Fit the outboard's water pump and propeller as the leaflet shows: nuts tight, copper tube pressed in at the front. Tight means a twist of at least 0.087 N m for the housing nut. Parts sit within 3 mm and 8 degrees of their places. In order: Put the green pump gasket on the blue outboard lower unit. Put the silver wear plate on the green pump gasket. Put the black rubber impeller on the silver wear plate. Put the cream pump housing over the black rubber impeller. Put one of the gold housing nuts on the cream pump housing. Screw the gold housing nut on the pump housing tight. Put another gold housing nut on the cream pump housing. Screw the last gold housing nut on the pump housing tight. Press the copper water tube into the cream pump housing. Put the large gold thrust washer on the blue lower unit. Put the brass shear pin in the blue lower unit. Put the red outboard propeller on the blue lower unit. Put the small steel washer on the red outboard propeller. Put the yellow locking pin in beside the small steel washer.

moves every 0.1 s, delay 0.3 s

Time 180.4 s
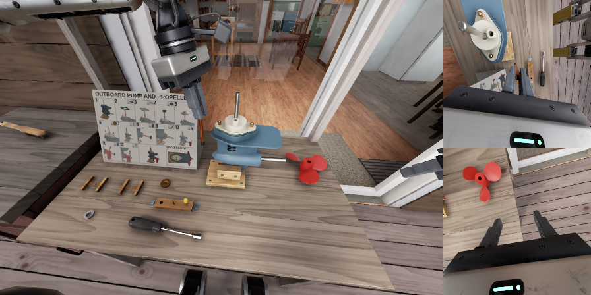C545 R613573302503594534600500492066e625543216 L486547328521597490458500409009e411501300 E505545

L519486509500489499500
L510494505500494499500
hold
hold
hold
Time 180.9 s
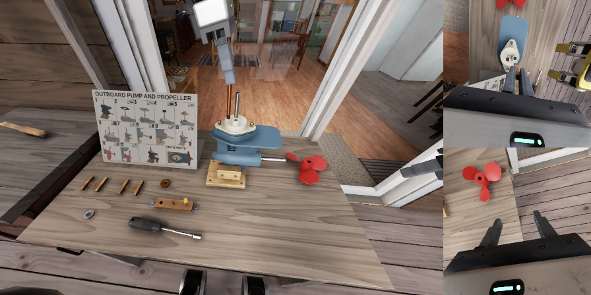C545 R613573302503594534600500492066e625543216 L502532335525597497489500401009e427493301 E505545

L500500500
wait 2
L501500500
L504501500
L505501499
L506501499
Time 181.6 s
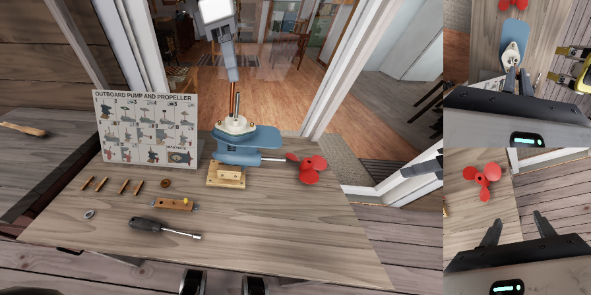C545 R613573302503594534600500492066e625543216 L503532336525597498490500400009e428493301 E505545

L505501500500501500500
L504502500
L503504500
L502505499e502498499
L501506500
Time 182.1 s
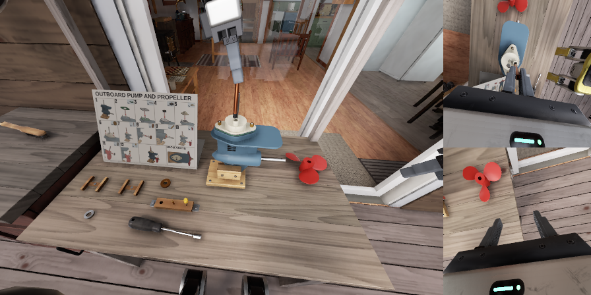C545 R613573302503594534600500492066e625543216 L505532335525597497489500401009e430493302 E505545

L500505500
L500506500
L500506500
hold
hold
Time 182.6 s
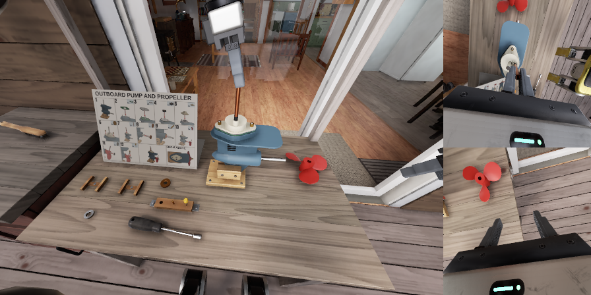C545 R613573302503594534600500492066e625543216 L506535335525597497489500401009e431493302 E505545

L500500500
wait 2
L500501500
L500503500
L500505500
L500506500
L500507500
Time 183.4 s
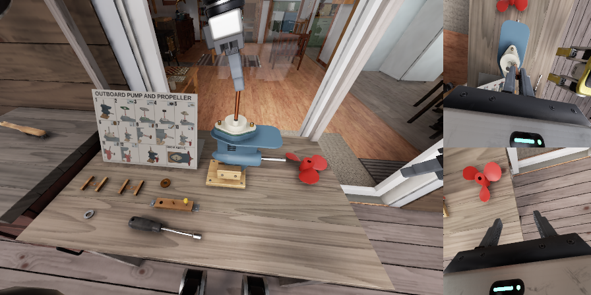C545 R613573302503594534600500492066e625543216 L506537335525597497489500401009e430494302 E505545

L500509500
L500512500499500501500
L500513500
hold
hold
